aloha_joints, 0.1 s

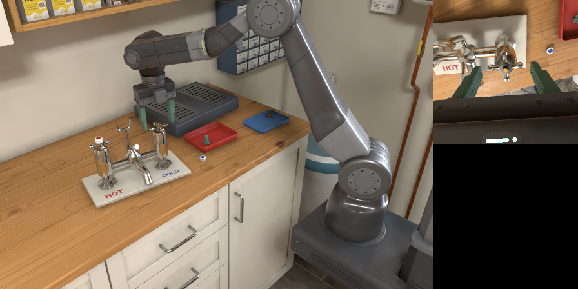R joints -28 41 62 0 78 39, 605 221 170, 0 0 -100, -19 -98 0, 77. Torso joints 484. Camera -264 785 708, 63 -58 -52, -68 -73 -2
[-0.496, 0.713, 1.079, 0.000, 1.353, 0.685, 0.70, 0.484]

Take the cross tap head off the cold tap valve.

[-0.495, 0.723, 1.095, 0.000, 1.327, 0.684, 0.70, 0.484]
